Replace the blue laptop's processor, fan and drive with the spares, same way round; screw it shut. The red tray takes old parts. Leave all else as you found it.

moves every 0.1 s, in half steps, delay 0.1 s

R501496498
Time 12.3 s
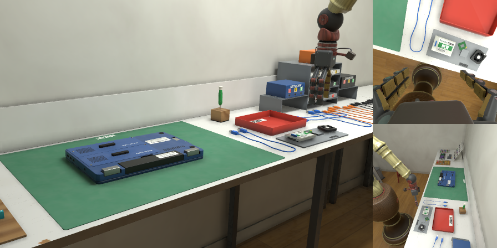C516 R620570581500600500553500585132e661421527

B501501499
B505503497
B510507494
B516511490
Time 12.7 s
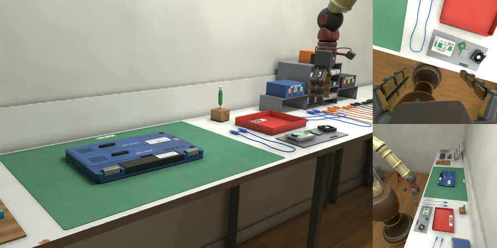C516 R619570581500600500554500584132e660421527

B521514487
B526517484
B530520481
B534522478
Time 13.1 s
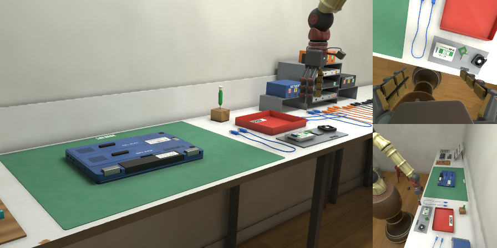C516 R612570584500600500557500582132e652421529

R501498498 B538524477
B540526475
B542528474
B544528473
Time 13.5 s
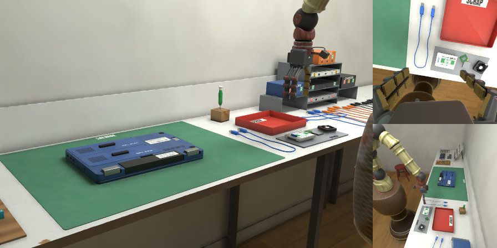C516 R600571590500600500563500578132e637421532

B545529472
B545529472
B544529473
B543527474
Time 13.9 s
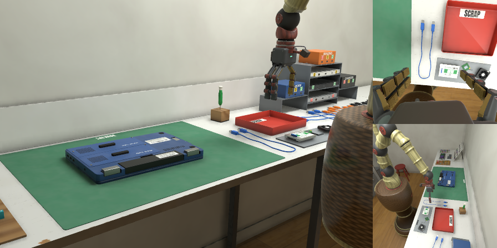C516 R588571597500600500568500573132e619421537

B541526474
B538525476
B535523478
B531521481
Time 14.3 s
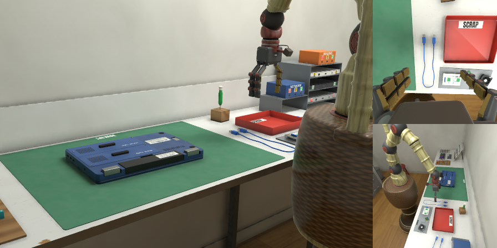C516 R575571605500600500574500567132e603421542

B527518483
B523515486
B518511489
B512508492
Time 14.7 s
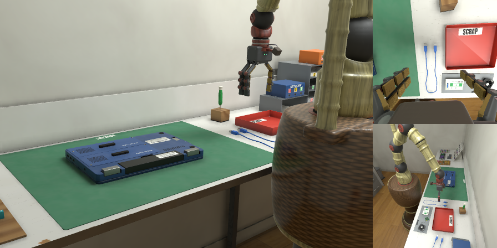C516 R568570611500600500577500564132e592421547

B507505495
hold
hold
hold
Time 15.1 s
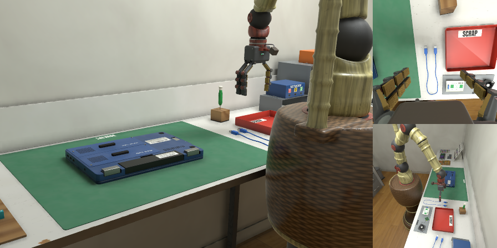C516 R567570612500600500578500563132e589421548

hold
hold
hold
hold
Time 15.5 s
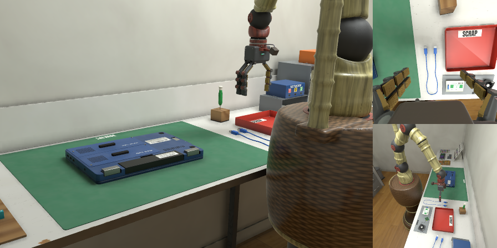C516 R567571612500600500578500563132e589421549

hold
R493494514500502500460
R482492537500504500460
R466488574500510500460
R452484602500516500500
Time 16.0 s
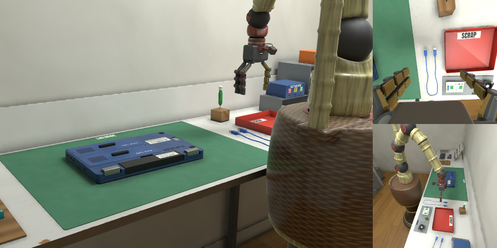C516 R565570616500600500579500562132e588422551

R442480622500520500460
R440480629502522500460
R440478629502522501460
R443478624502522501460
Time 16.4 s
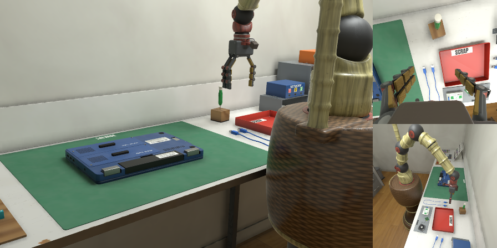C516 R554567640501600499586500551107e582430564

R450480610502520501460
R457484590502516500460
R469488561502508501463
R481490535
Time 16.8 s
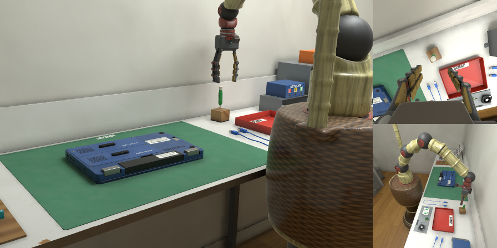C516 R543563663501600499592500538070e576443578

R493492514
hold
R499496496502500500500
hold
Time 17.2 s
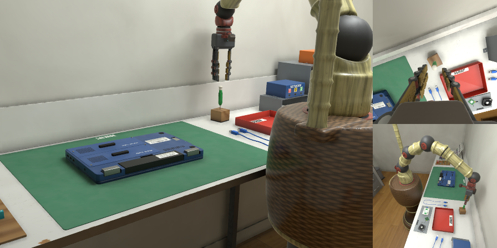C516 R540562668500600500593500537042e574446581

hold
hold
R501496498
hold
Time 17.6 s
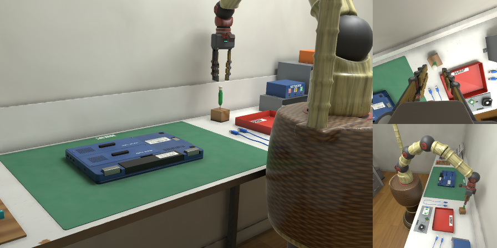C516 R540563668500600500593500537042e574446581

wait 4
R501494494
R501492494
hold
hold
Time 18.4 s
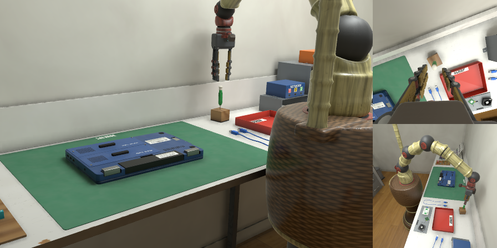C516 R540562668500600500593500537042e574445580

hold
R500512498500502500500
R499532496498506499500
R499558496496512499500
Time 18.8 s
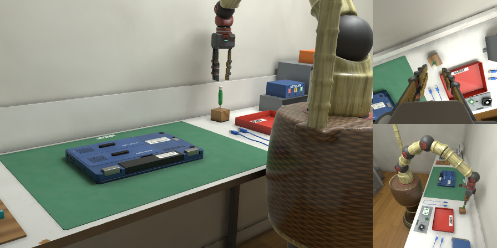C516 R540563668500600500593500537042e574446580

R500576498498514499500
R501582498
R501576496500504500500
R501554496
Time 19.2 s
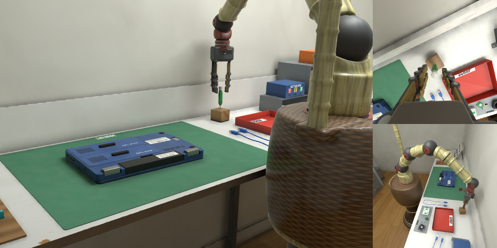C516 R540578668501600498596500529042e572454586

R501532496
R501510496
hold
R500496498
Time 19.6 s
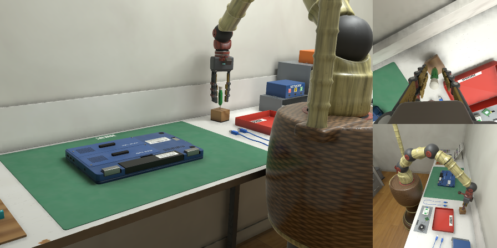C516 R540587668501600497596500529042e571458588

hold
R500498498500500500460
R500496498500500500460
R499496496500500500460
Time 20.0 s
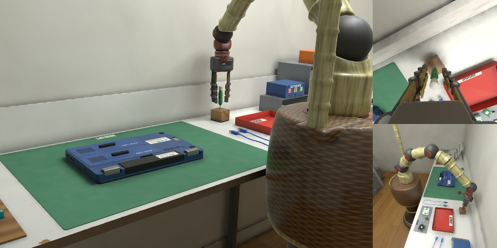C516 R540587668501600498596500529042e571459588

hold
hold
R501496498500500500461
hold
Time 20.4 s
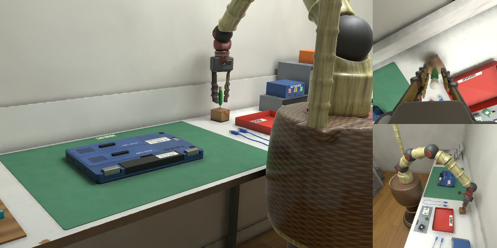C516 R540587668501600497596500529032e571459588

hold
hold
hold
hold
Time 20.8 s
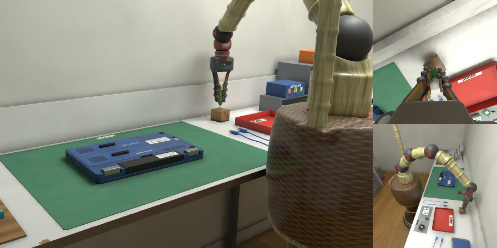C516 R540587668501600497596500529014e571459588

hold
hold
hold
hold
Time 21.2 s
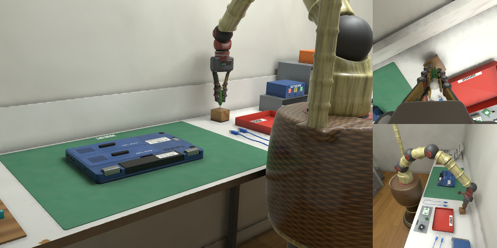C516 R540587668501600497596500529013e571459588

hold
R499478496502498501500
R501456494504498501500
R501424494504500501500
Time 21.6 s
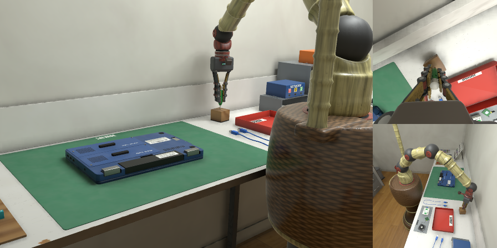C516 R540586668501600498596500529013e572458588

R497408488502504501500
R483410469500510500500
R464426441500520498500
R447448414500536498500
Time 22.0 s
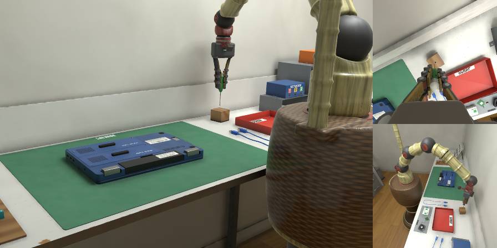C516 R539570665499600500596501526013e573447581

R437462396500550500500
R432480384498558500500
R429486381498562500500
R428496377498566500500
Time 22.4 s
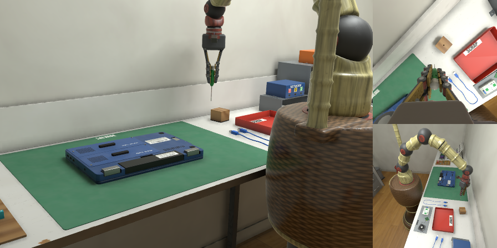C516 R527562645500600501600500494013e569436567

R426498376498568500500
R426500376498568500500
R426500376498566500500
R426500376500566502500
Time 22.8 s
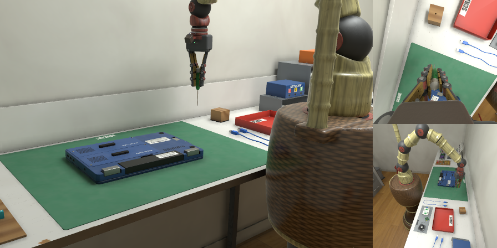C516 R511562620501600501586500449013e563430553

R426500376500568502500
R426500377499568502500
R428500377498566500500
R429502379498566500500
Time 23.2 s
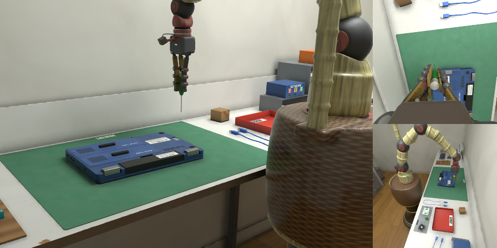C516 R496562594501600501552501415013e557427541

R429506381499566502500
R432512384499562502500
R436518392499556502500
R444528408499544502500
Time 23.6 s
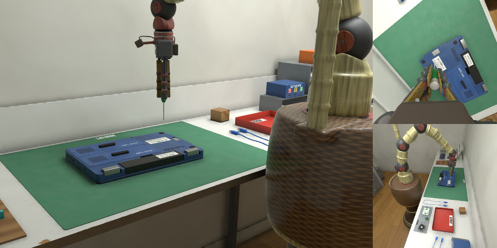C516 R481564569501600501509501400013e551427530

R457536428499530502500
R476536456
R490526482499504502500
R499514496
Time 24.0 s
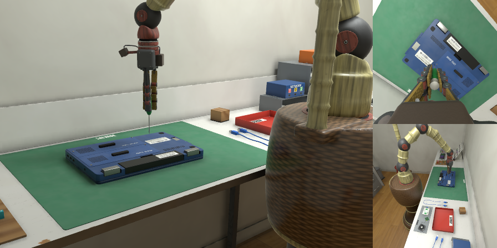C516 R471571553500600501486501401013e543431525

hold
R502498500500500500500
R504496499
hold
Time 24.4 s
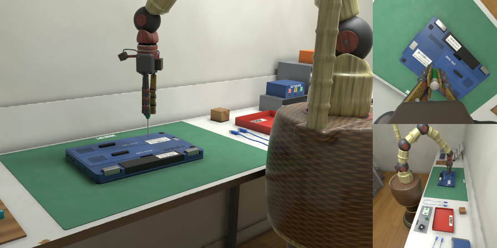C516 R471574552500600500485500401013e542432525

hold
hold
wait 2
R498506499
R491516498
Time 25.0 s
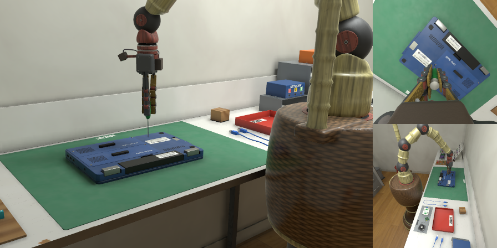C516 R471574552500600500485500401013e542432525

R491520496
R493518497
R501518498
R507520496
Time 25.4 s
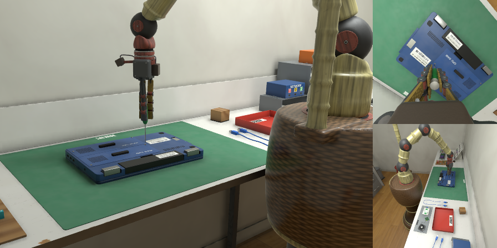C516 R468578552500600500485500401013e538435526

R507514496
hold
R506514499
hold
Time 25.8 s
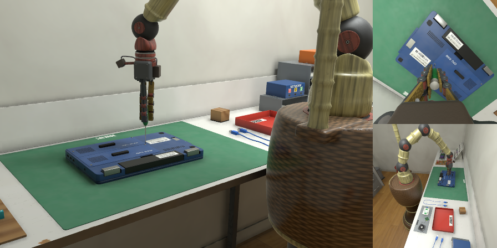C516 R469579552499600501485501401013e538435526

R506514499498492499500
R506516499500454500500
R508518498500412500500
R506518499500388500500
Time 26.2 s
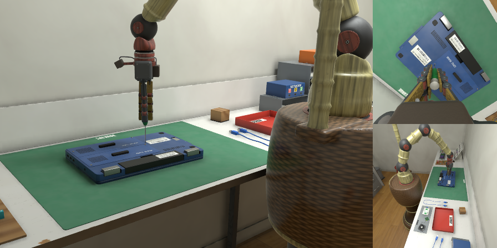C516 R468579552500600500507500400013e537436526

R506518501498382500500
R506518501498380500500
R506518499498380500500
R506518499500382500500
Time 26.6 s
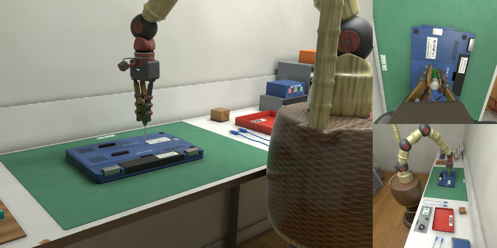C516 R468579552500600500578500438013e537436526

R505518497500382500500
R506518499499382502500
R506518499498382500500
R505518497498382500500
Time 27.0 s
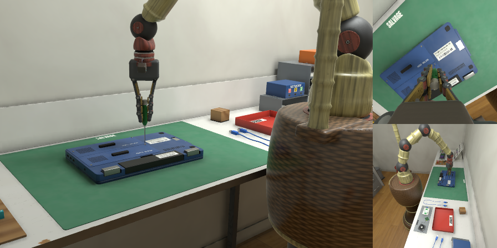C516 R468579552500600500599500517013e537436526

R505518497500380500500
R505518497500380500500
R507518496498382500500
R507518496498382500500
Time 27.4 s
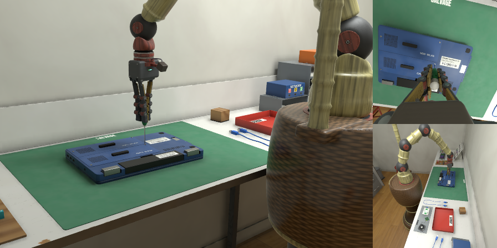C516 R468579552500600500553499585013e537436526

R507518496498382500500
R507518496500380500500
R507518496500380500500
R507516496500382500500
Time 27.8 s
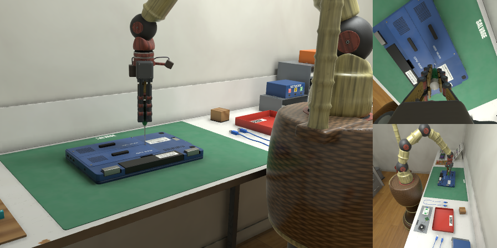C516 R468579552500600500472500596013e537436526

R507514496500382500500
R507514496498382500500
R508512498498382500500
R508510498498382500500
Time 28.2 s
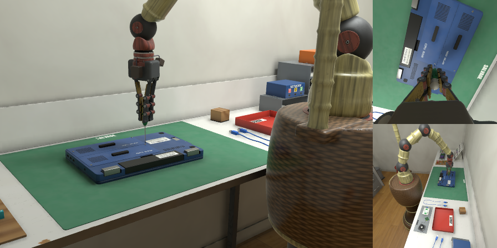C516 R468579552500600500410500544013e537436526

R508508498500380502500
R508506498500380502500
R506504499500382502500
R506504499500382500500
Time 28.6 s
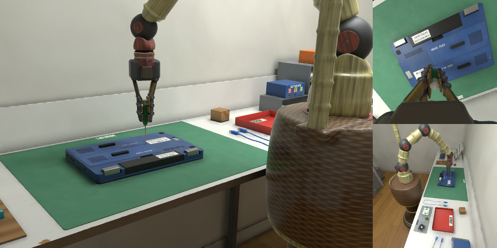C516 R468579552500600500408500462013e538436526

R504504499500388500500
R504498499500428500500
R502492500500478502500
R502492500500542502500
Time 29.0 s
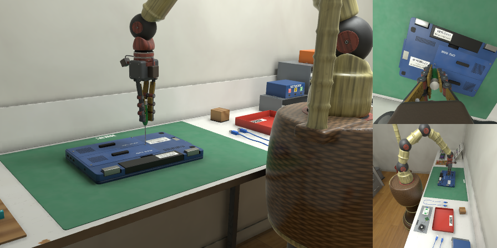C516 R468579552501600500447500415013e538436526

R504492499500592500500
R504494499500616500500
R502496500500620500500
R502496500502620500500
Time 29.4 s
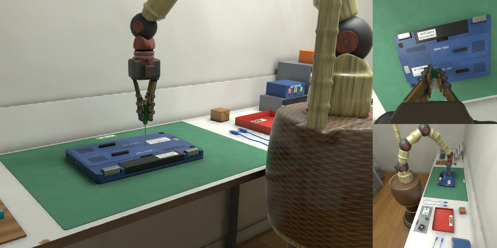C516 R468578552500600500407500463013e538435526

R502496500502620500500
R500496500500620500500
R502498500500620500500
R502498501500620500500
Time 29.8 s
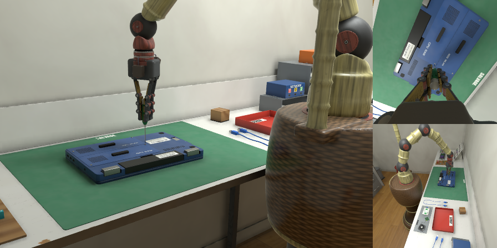C516 R468578552500600500407500537013e538435525

R502496501502620500500
R502496501502622500500
R502496500500622500500
R502498500500620500500
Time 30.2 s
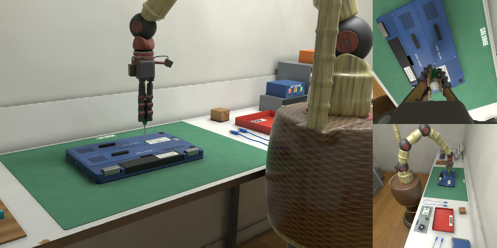C516 R468579552500600500479500598013e538436526

R502496501500620500500
R504496501500620500500
R504496501502622500500
R504496499502622500500
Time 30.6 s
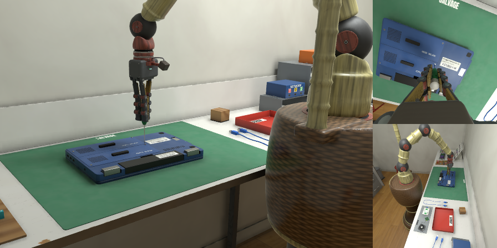C516 R468579552500600500560500580013e538436526

R504496499502620501500
R504496499500620502500
R504496501500620500500
R504496501500622500500
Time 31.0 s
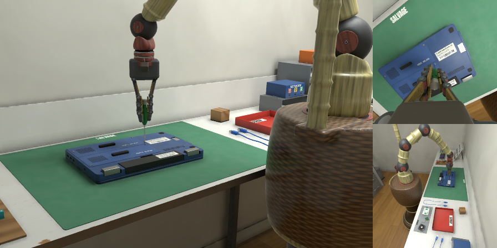C516 R468579552500600500600500505013e539436526

R504498499500614500500
R505502497500572500500
R506506499500528500500
hold
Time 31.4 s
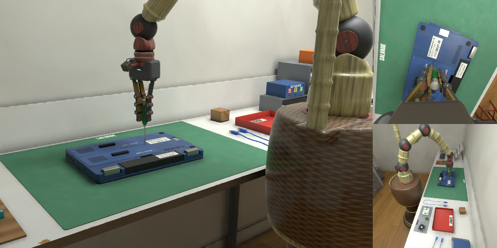C516 R468579552500600500583500444013e538436526

hold
hold
R502498500
R502492500
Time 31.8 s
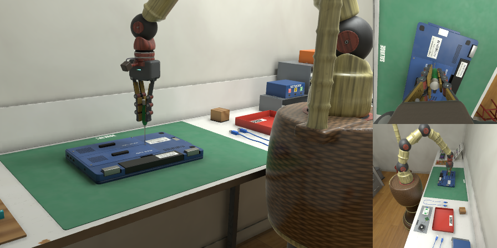C516 R468579552500600500582500443013e538436526

hold
R504494499
R506502499
R504506499
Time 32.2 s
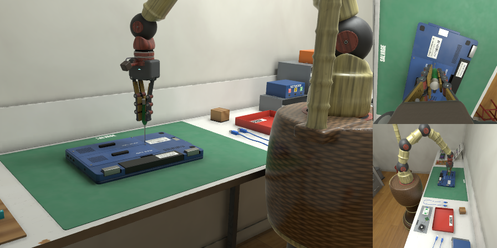C516 R468579552500600500583499444013e538436526

hold
R504504499
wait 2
R504504501500452502500
R502504501500404502500
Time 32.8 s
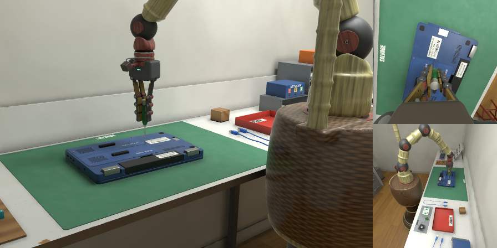C516 R468579552500600500583500444013e538436526

R502504500500380500500
R502504500500378500500
R502504500500378502500
R502504500499378502500
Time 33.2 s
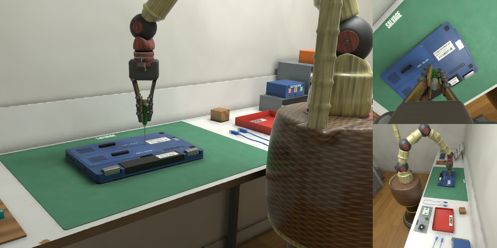C516 R468579552501600500599499515013e538436526

R502504500500378502500
R501504498500378500500
R501504498500378502500
R503504497499376502500
